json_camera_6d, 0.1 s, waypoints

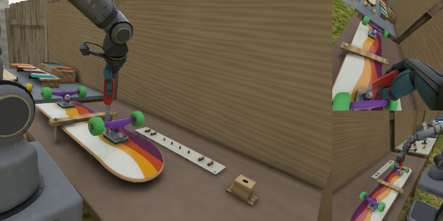R -185 -59 631, -14 96 26, -24 -29 93, 24, tips 12 21 105, 18 58 106, 3 57 106. Base. Camera 377, 14 -95 -28
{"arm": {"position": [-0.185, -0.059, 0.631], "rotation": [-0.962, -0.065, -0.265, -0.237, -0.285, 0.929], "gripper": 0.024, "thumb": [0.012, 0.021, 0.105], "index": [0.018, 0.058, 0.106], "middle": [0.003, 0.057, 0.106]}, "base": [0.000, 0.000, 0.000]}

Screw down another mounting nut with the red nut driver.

{"arm": {"position": [-0.184, -0.058, 0.631], "rotation": [-0.859, -0.251, 0.445, 0.493, -0.176, 0.852], "gripper": 0.008, "thumb": [0.014, 0.037, 0.101], "index": [0.018, 0.047, 0.102], "middle": [0.003, 0.052, 0.104]}, "base": [0.000, 0.000, 0.000]}
